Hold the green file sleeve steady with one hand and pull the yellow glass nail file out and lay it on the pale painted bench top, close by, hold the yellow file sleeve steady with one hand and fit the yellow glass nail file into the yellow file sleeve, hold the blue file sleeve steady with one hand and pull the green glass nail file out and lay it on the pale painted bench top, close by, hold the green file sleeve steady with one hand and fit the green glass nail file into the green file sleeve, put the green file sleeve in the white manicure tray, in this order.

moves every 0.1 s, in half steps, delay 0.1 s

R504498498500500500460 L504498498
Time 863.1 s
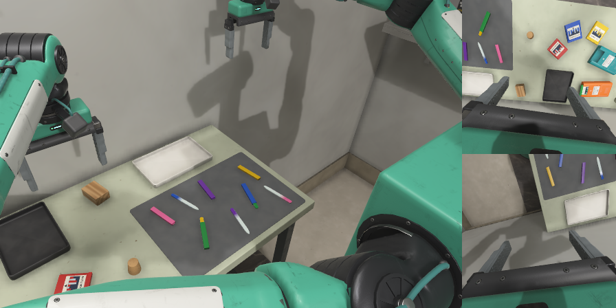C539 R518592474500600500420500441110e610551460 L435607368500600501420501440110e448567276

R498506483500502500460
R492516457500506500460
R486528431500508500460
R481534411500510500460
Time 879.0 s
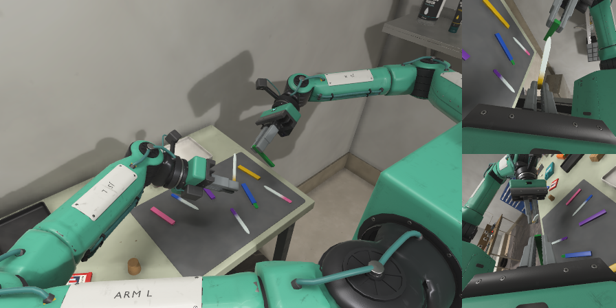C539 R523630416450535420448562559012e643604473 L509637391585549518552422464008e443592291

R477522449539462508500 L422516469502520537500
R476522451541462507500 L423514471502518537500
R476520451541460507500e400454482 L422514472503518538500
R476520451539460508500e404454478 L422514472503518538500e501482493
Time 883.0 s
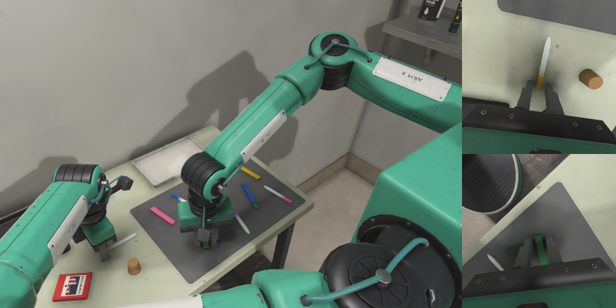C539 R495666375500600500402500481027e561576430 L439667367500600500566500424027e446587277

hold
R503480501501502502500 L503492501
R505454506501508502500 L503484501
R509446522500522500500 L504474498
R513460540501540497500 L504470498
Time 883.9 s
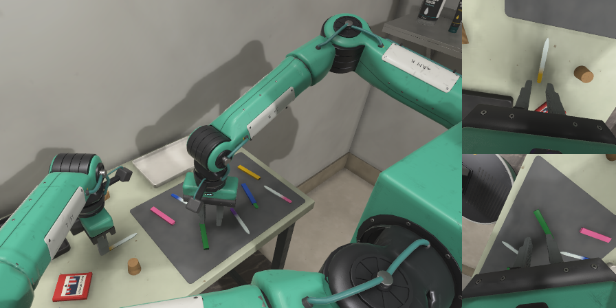C539 R498656385501600501402501518027e568568436 L439660368500600500565500424027e446586276

R518494556501556497500 L506504508
R518492556502556499500e527484523 L507506505
R518492556502556499500e525482519 L506504504
R518492556501556497500
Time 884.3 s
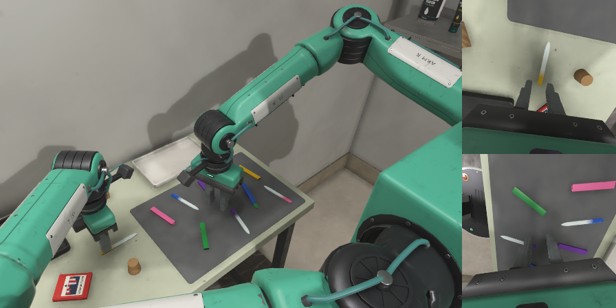C539 R502655397503600501417502556027e574565442 L440661369500600500566500425027e445586278

R517492554501556497500
R518494556502556499500
R517494554502556499500
R517492554502554499500
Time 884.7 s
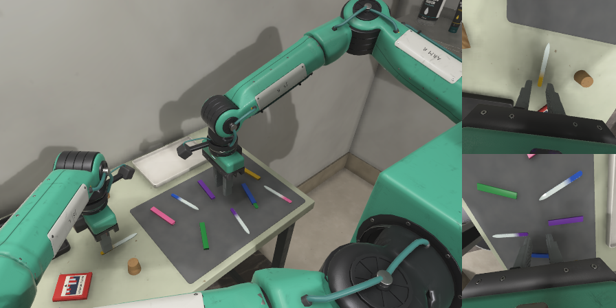C539 R505654409504600500448503585027e580562447 L440661369500600500566500425027e445586278

R518492556502556499500
R518492556501556497500e522488514
R518494556501556497500
R517492554502556499500
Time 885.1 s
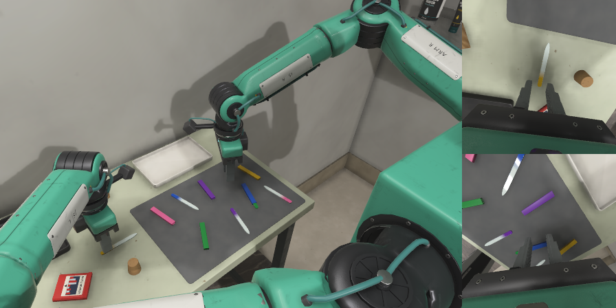C539 R509652423505600498492502600027e587558451 L440661369500600500566500425027e445586278

R518492556502556499500 L502498499
R518492556501556497500
R518494556501554497500
R517496554502554499500
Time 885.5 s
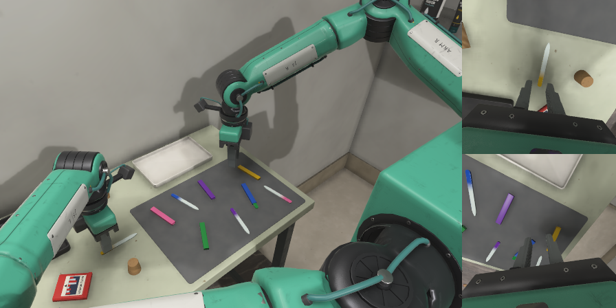C539 R512651433506600497529502596027e591557454 L440661369500600500566500425027e445586278

R515508548502550499500
R513528540502542499500
R510540526502528499500e492518502
R508540512
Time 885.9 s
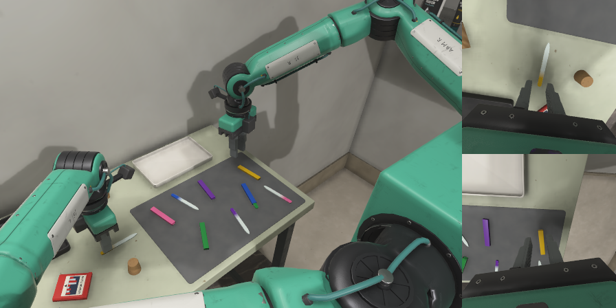C539 R514654443505600495561501579027e595558456 L440661369500600500566500425027e445586278

R503528501500502500500
hold
hold
hold
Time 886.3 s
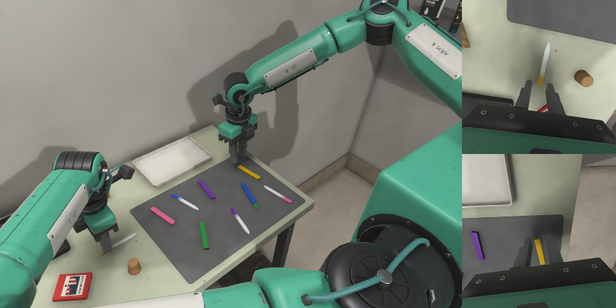C539 R515660445505600495566500575027e594560456 L440661369500600500566500425027e445586278

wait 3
R503498501 L504496500
hold
hold
R507500496 L502498499
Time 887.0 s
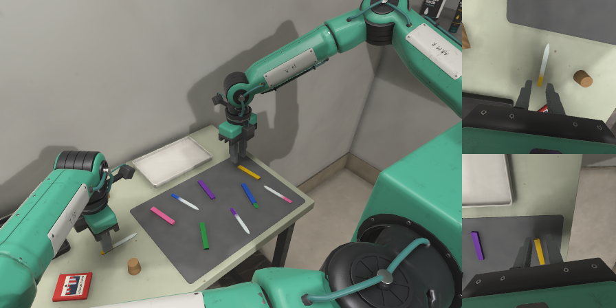C539 R515660445505600495565500576027e594560456 L440661369500600500566500425027e445586278

R522504481502500504500 L501504497
R539506465504500505500 L499508494
R551508455504500505500 L500508491
R551508453504500505500e527496514 L500506491498502501500
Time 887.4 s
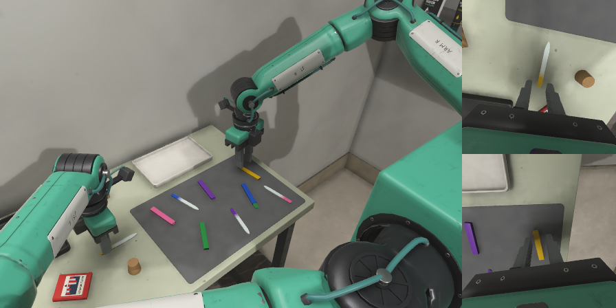C539 R522662439503600498565500576027e597556457 L440662368500600500566500425027e446586277

R541506460504500505500e522504514 L499506494
R530504474 L501504497
R515502486501500502500
hold
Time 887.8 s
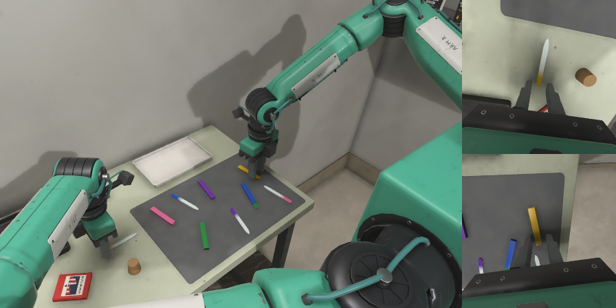C539 R528663433501600500565500576027e600556458 L439664367500600499565499424027e446587277

R504498498 L502498499
hold
hold
R502502499 L502502499
R500508500 L503506501
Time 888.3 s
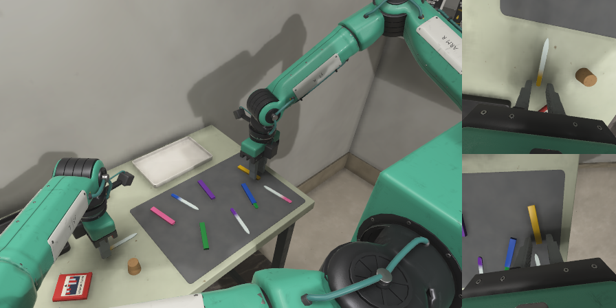C539 R528663433500600500565500576027e600556458 L439664367500600499565499424027e446587277

R500510500 L501508502
R502510499 L501508502
R504510498 L502510499
R504510498 L504510498
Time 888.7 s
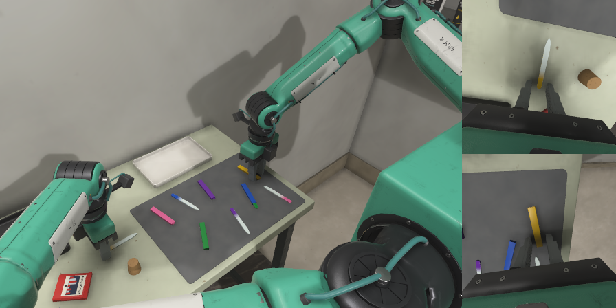C539 R528666433500600500566500576027e599557458 L439667368500600499565499424027e445587278

R502510499 L504508498
R502498499 L502498499
hold
L503498501
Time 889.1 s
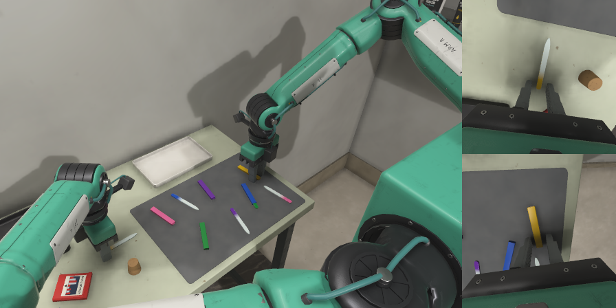C539 R528666433500600500566500576027e599558458 L439667368500600499565500424026e445588278

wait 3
R503500501
R503504501
R503508501
R503498501
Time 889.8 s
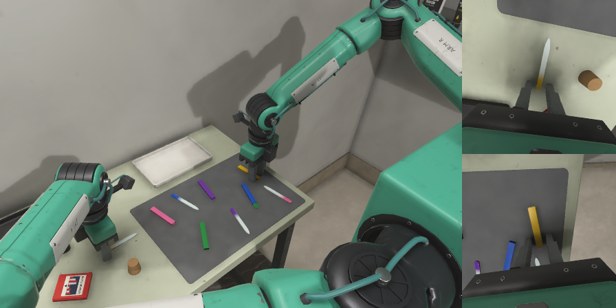C539 R528666432500600500565500576027e599558458 L439667368500600499565500424027e445588278

hold
hold
hold
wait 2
R502498499500500500473 L502498499500500500473
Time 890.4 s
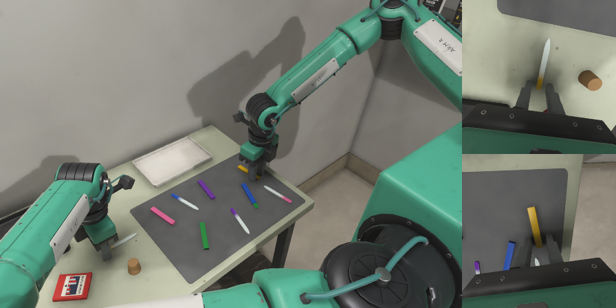C539 R528666433500600500565500576027e599558458 L439667368500600499565499424027e445588278

hold
hold
hold
R504488498 L502490499
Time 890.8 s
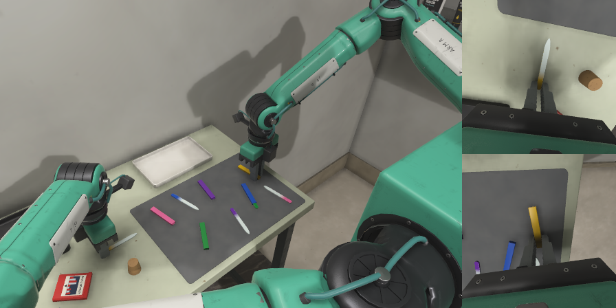C539 R528666433500600500565500576012e599558458 L439667368500600499565499424008e445588278

R505458496496504500500 L503470501
R506434490488510499500 L515452504503500496500
R510428480475522499500 L542448508509498487500
R510434471463532498500 L567454514515496475500
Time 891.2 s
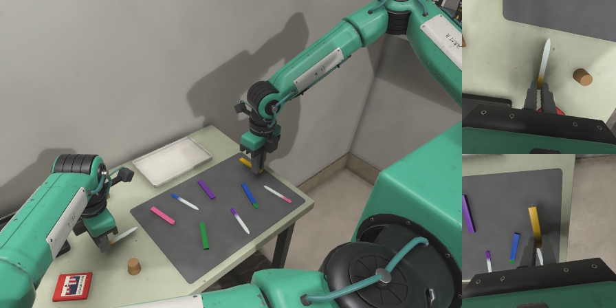C539 R528657431501600494569504572012e603555459 L441660368502600501565499424008e446587277

R511440468458536496500 L585466519519496466500
R511446468455536495500 L594474519522496463500
R508446467455538495500 L596476520524496462500
R508444467455538495500 L596476520524496462500e504506480
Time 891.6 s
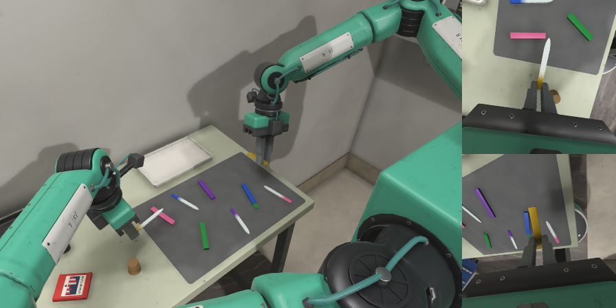C539 R530644424497593464586520547012e614557465 L459654372525596515567494426008e447587272

R508444467456536497500 L596474520524494462500e503506483
R507444470456536497500 L594474519522494463500e504508485
R509444469456538497500 L596474520522496463500e505514487
R508442471456538497500 L596474520524496462500e503512492
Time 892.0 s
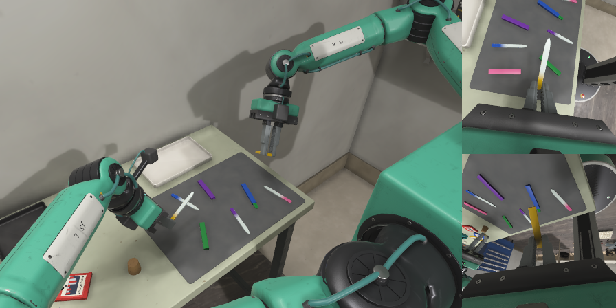C539 R531631417484575436596528509012e628564470 L481648377552579533567487427008e449589267

R507442472456536497500 L594474519524496462500
R505442473456536497500 L594472519524496462500
R505440473458536496500 L591472518524494462500
R506440475456536497500 L591470518524494462500
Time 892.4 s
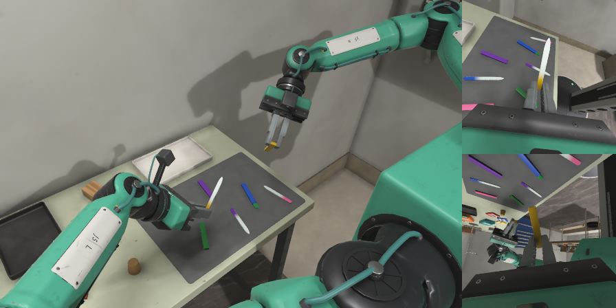C539 R532620412469556423595524478012e637569472 L498643380567559545565482426008e449591265

R506442477456536497500e554526505 L590470516523496464500
R506440477456538497500 L591470518523496464500
R505440478456538497500 L590470516524496462500
R506442479456536497500 L586472516522494463500
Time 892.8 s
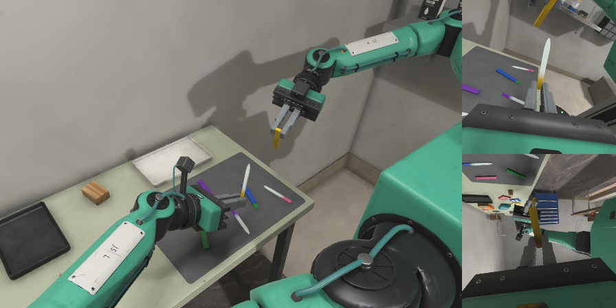C539 R533607407448531421585509448012e649573473 L517637384578531555562477425008e449597267

R505442482456536497500 L585472519521494465500
R505444482458536496500 L581470520519496471500
R506448484462532496500 L566474526513498480500e499554547
R507456488468528498500 L551480526506500490500
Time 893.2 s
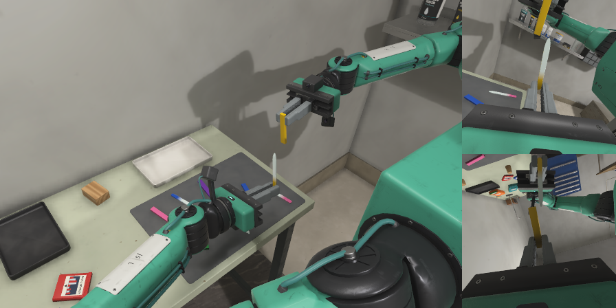C539 R533596403428510431568487428012e659580473 L535631389580504559558474423008e449610273

R505466491476522501500 L536484524503500496500
R504478494485514501500 L523490515
L510494506
hold
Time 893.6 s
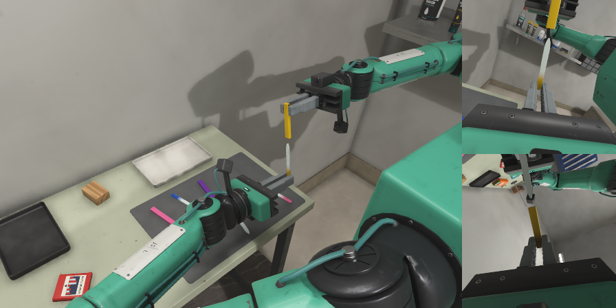C539 R534590402419500441557474422012e663587472 L541628393580500560558474423008e448615282

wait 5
L501500497
hold
hold
hold
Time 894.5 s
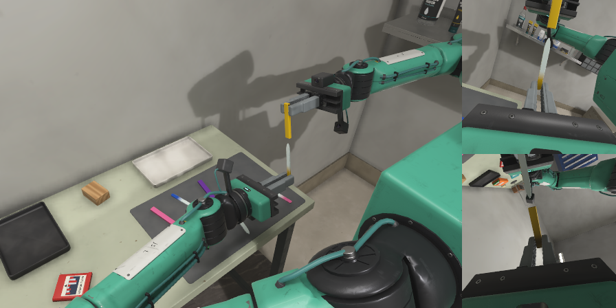C539 R534590401419500441557474422012e663587472 L541628393580501560558474423008e448615282

L504494503
L504490505502500499500
L504488503
L501490502
hold
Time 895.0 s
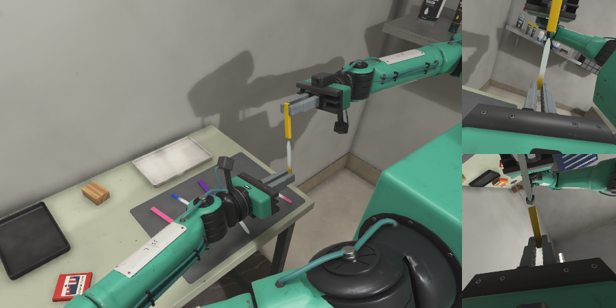C539 R534590401419500441557474422012e663587472 L541627394580500560558474422008e448615283

hold
hold
L501496497
L499494498502502499500
L500492500
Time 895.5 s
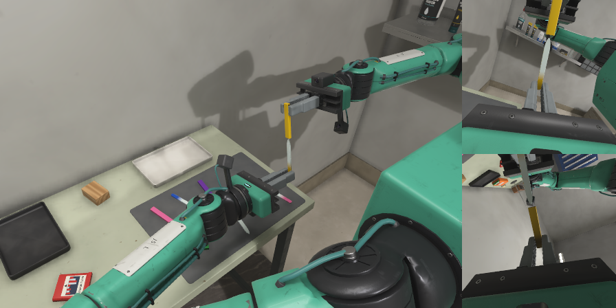C539 R534590401419500441557474422012e663587472 L541626394581499559557474422008e448615283

L501492502
L500492500
L500492500
L500490500
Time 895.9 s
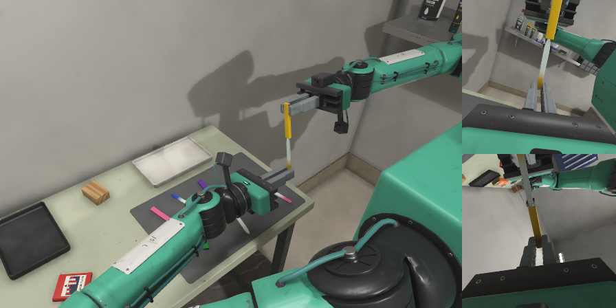C539 R534590401419500441557474422012e663587472 L541625395581499559557474422008e448614284

L500490500
hold
L502496499
hold
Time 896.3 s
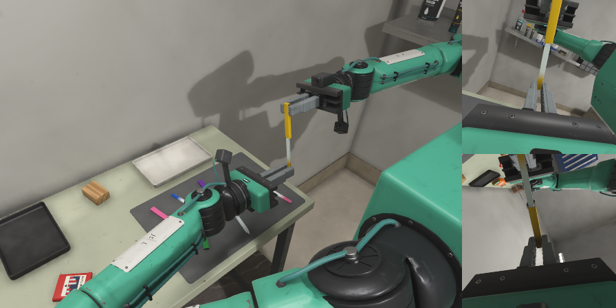C539 R534590401419500441557474422012e663587472 L540623395581499559557474422008e448613284

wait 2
L501488502
L497476504
L496466506
L495460507
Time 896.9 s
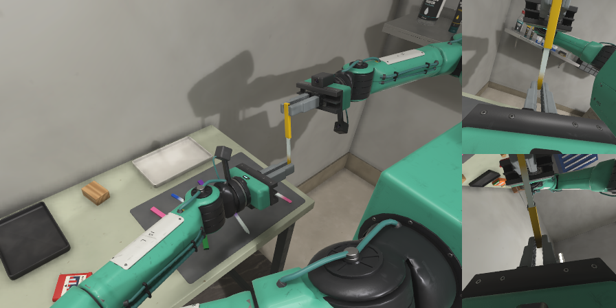C539 R534590401419500441557474422012e663587472 L540620395581499559557474422008e447611285

L495456509
L495456509
L495460507
L496468506
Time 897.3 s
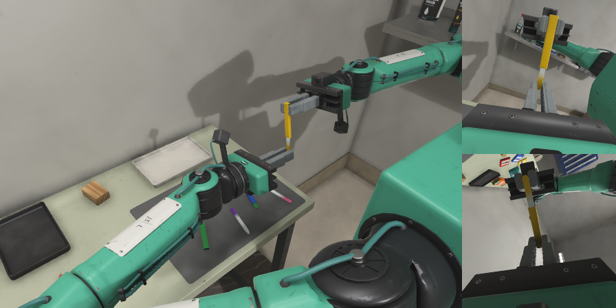C539 R534589402419500441557474422012e663587472 L539612397581499559557474422008e446607286

L497476504
L499482503
hold
hold
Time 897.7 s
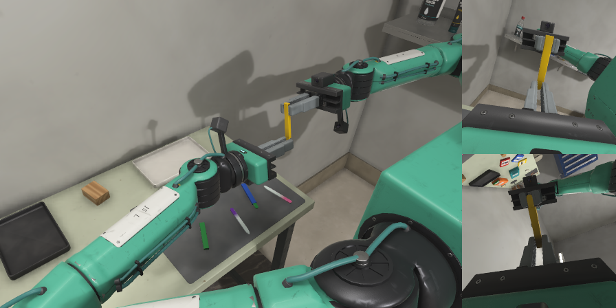C539 R534590401419500441557474422012e663587472 L538607398581499559557474422008e445604287

hold
L502496499500500500519
hold
hold
